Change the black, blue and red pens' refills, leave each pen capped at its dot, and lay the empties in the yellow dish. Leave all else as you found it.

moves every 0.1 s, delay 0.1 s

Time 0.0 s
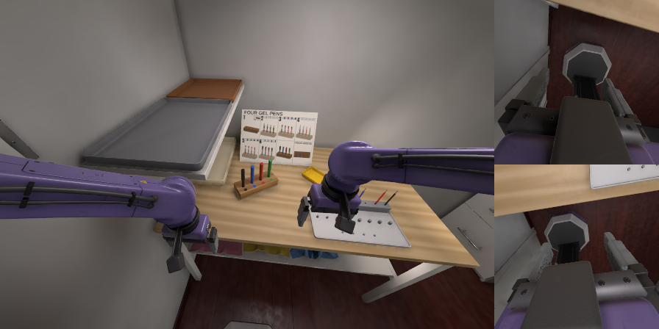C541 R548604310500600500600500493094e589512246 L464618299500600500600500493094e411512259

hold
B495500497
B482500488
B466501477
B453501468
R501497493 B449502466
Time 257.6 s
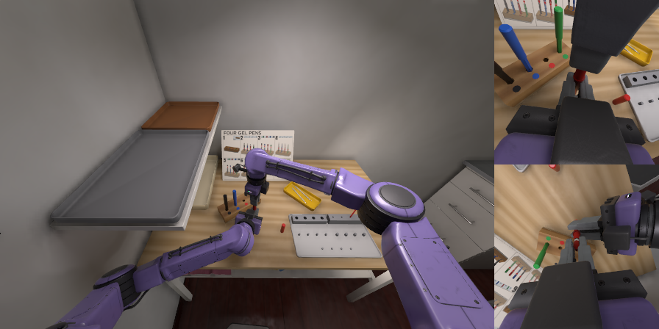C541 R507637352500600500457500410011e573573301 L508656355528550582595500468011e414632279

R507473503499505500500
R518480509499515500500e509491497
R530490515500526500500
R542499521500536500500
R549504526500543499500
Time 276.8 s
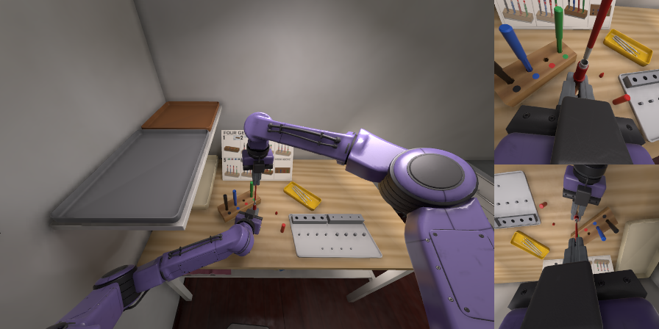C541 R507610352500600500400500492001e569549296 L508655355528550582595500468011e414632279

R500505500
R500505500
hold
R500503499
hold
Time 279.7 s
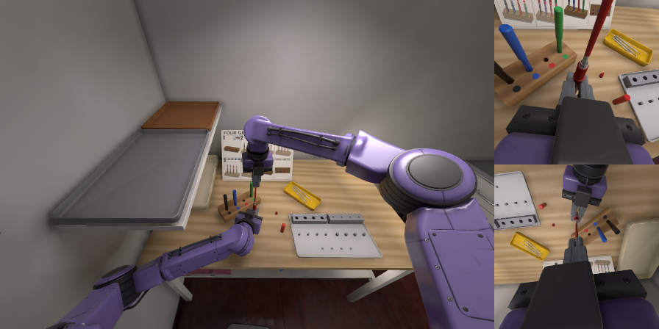C541 R507612352500600500400500493001e569550296 L508655355528550582595500468011e414632279

R500536500
R500542499500500500500e502521507
R500543499
R500540499
R500534500
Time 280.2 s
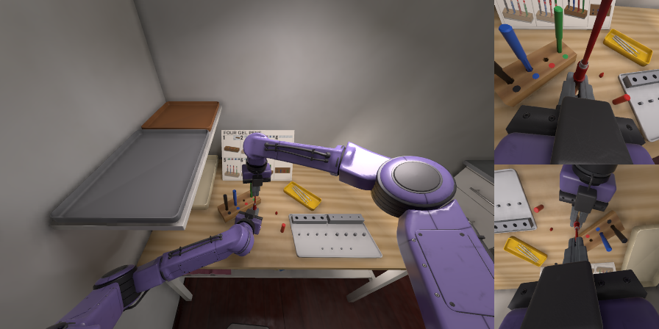C541 R507628352501600500400501492001e569557299 L508655355528550582595500468011e414632279

R500526500
R500518500
R500511499
hold
hold
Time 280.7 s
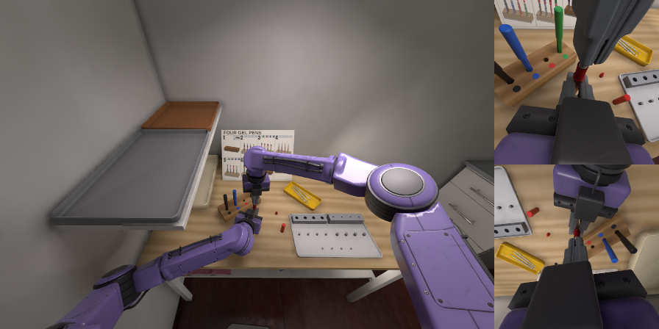C541 R507637352500600500400500492001e569560300 L508655355528550582595500468011e414632279

R500500500
hold
hold
R500500500500500500514
R500500500500500500511
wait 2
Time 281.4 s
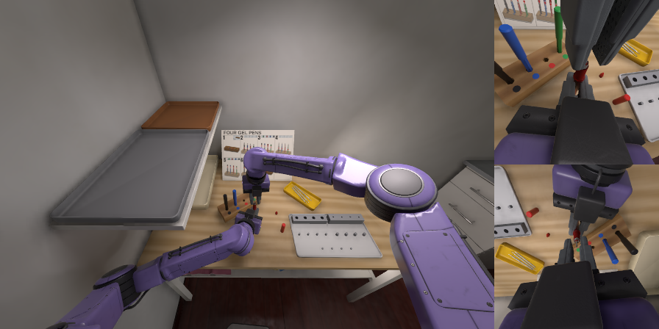C541 R507637352500600500400500492012e568560300 L508655355528550582595500468011e414632279

R500495500
R500487500
R506479503500499501510
R517476508500497501500
R534480517500494500500
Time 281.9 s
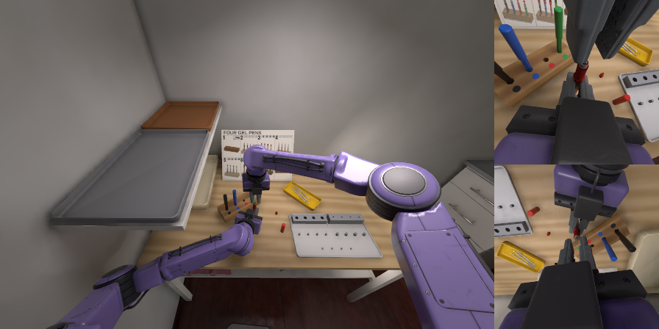C541 R507633352500600500400500491022e570558299 L508655355528550582595500468011e414632279

R550488526500491500500e526506497
R560502531499490500500
R562519532499489500500
R553538527500490500500
R537555519
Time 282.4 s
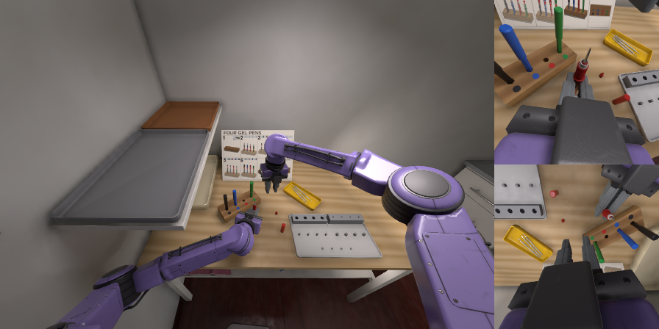C541 R528632363500600499402500479022e579564298 L507655355528550582595500468011e414632279

R520568510e502539504
R509575504
R503576501
R500572500
R498561499
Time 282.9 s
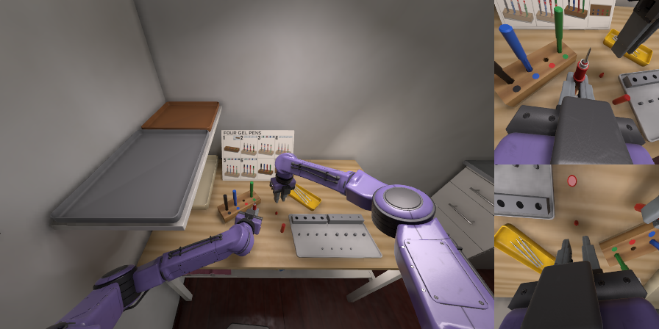C541 R536660367500600499403499475022e577580300 L508656355528550582595500468011e414632279

R498545499
R499528499
R499514500
hold
hold
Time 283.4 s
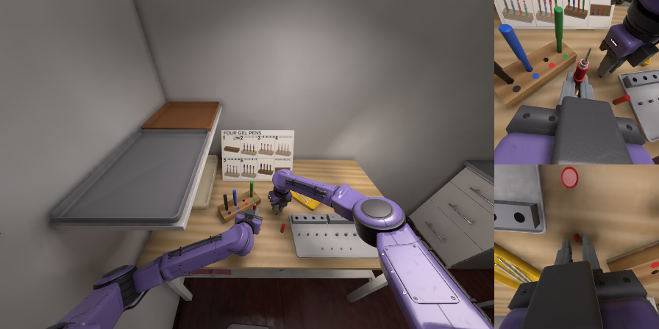C541 R536675367500600500403500475022e574586300 L508656355528550582595500468011e414632279

hold
hold
R500506500
R501513500
R501518499500500499500
R501518500
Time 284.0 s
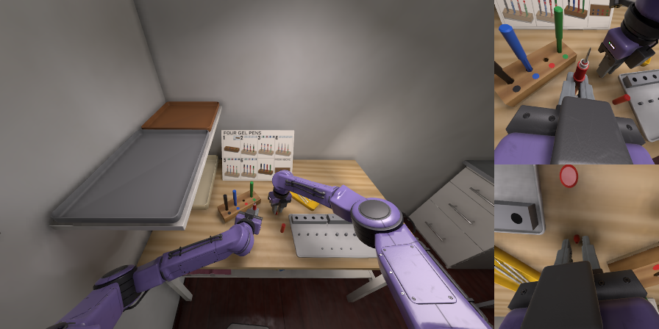C541 R536678367500600500403500475022e572588300 L508656355528550582595500468011e414632279

R500513500
R500507500500500500478
hold
hold
hold
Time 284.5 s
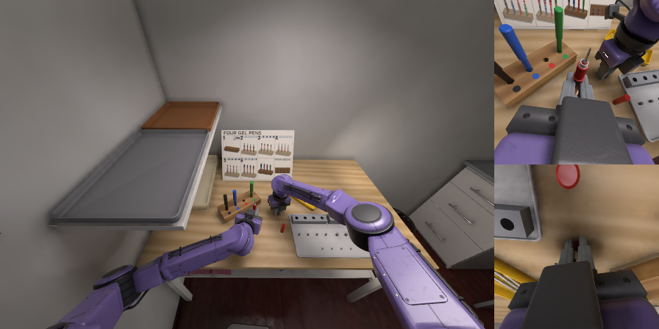C541 R536682367500600500403500475011e571590300 L508656355528550582595500468011e414632279

R500499500
R500492500e506498499
R500483500
R500466500
R500451500
R500439499
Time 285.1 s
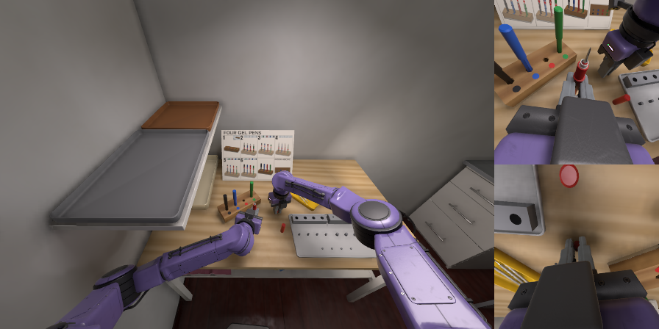C541 R536673367500600500403500475011e575585300 L508655355528550582595500468011e414632279

R500432499
R500428499e515462496
R499427499e512465495
R493429496
R486433492499498500500
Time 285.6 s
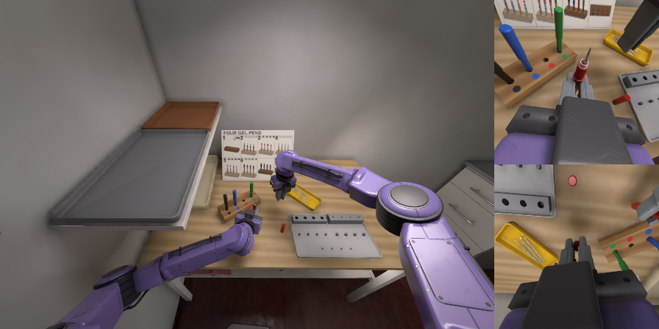C541 R535644367500600500403500475011e581570299 L508656355528550582595500468011e414632279

R476446487499485500500
R469462483499471500500
R460478479500459499500
R454489476500455500500e487501504
R451495475500455500500e484505505
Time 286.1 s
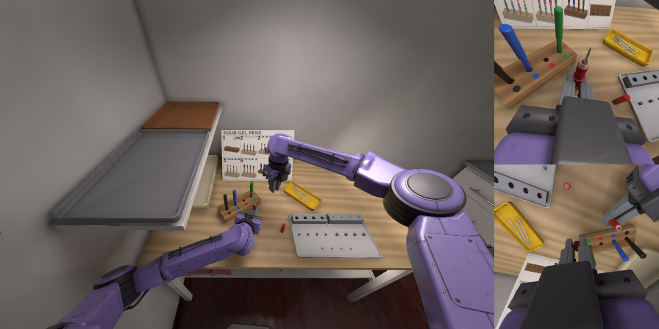C541 R522629360501600500420501440011e578562298 L508656355528550582595500468011e414632279

R452498475499458500500e481508506
R461502480500466500500
R471506485500475500500
R483511491500485501500
R492514496
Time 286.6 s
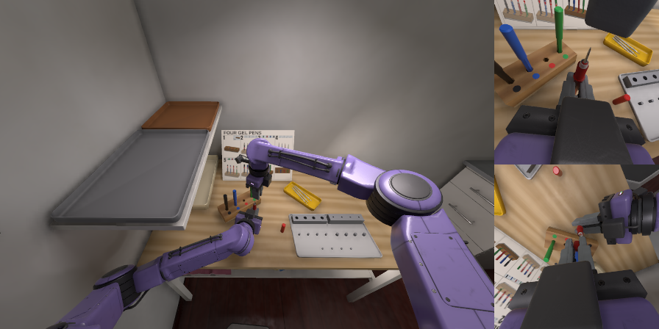C541 R507630352501600500455501411011e572565300 L508655355528550582595500468011e414632279

R497511498
hold
hold
hold
hold
R501506500
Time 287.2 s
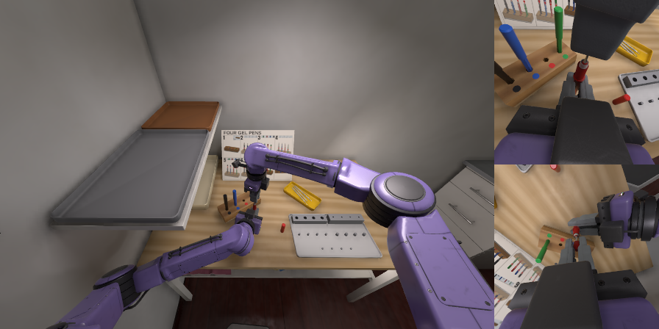C541 R506633352500600500457500410011e572566301 L508655355528550582595500468011e414632279

R501511501
R501516501
R500517500
R500515500
R500512500
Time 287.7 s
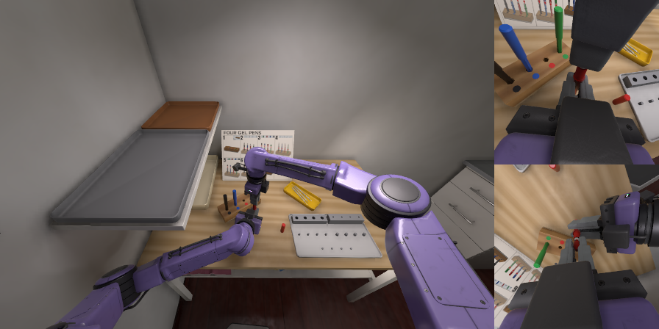C541 R507638352500600500457500410011e572569301 L508655355528550582595500468011e414632279

hold
hold
hold
R500501500500523500500e498496500
R500501500500546500500
